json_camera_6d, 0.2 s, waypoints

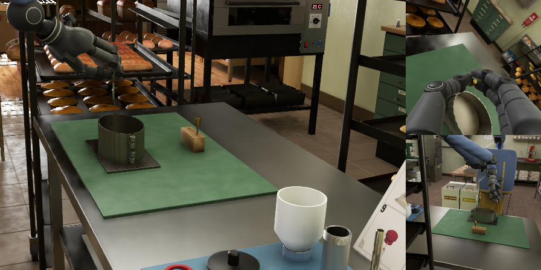R -224 -154 1416, 57 39 72, 82 -30 -49, 0, tips 0 -13 176, 15 4 175, -15 13 179. Camera 495, 4 -95 -31
{"arm": {"position": [-0.224, -0.154, 1.416], "rotation": [-0.026, -0.872, 0.489, 0.818, -0.300, -0.491], "gripper": 0.000, "thumb": [0.000, -0.013, 0.176], "index": [0.015, 0.004, 0.175], "middle": [-0.015, 0.013, 0.179]}}

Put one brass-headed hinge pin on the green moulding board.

{"arm": {"position": [-0.232, -0.146, 1.418], "rotation": [-0.027, -0.868, 0.496, 0.818, -0.305, -0.488], "gripper": 0.000, "thumb": [0.000, -0.005, 0.173], "index": [0.015, 0.004, 0.175], "middle": [-0.015, 0.003, 0.175]}}
